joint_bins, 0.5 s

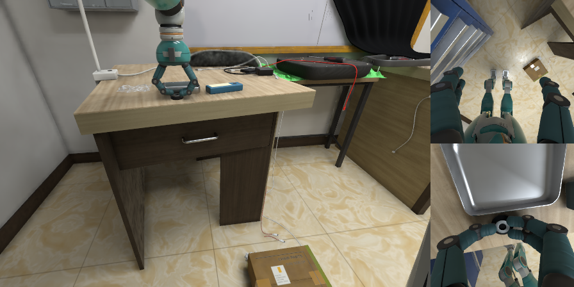R joints 111 18 113 64 93 80 -101, 589 -469 7, 1 0 -100, -74 -67 -1, 15, tips 0 -17 129, 12 14 130, -12 16 130. L joints 128 38 -68 87 -76 101 -10, 480 -22 249, 0 0 -100, 0 -100 0, 126, tips 0 75 145, 12 -74 147, -12 -74 147. Torso joints 380. Camera 149 -72 177, 52 -69 -50, -80 -60 0

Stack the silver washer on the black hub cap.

128 128 128 128 128 128 128 35 128 125 129 128 131 129 128 132 129 128 128 128 128 128 128 128 255 128 128 128 128 128 128 128 128 128 128
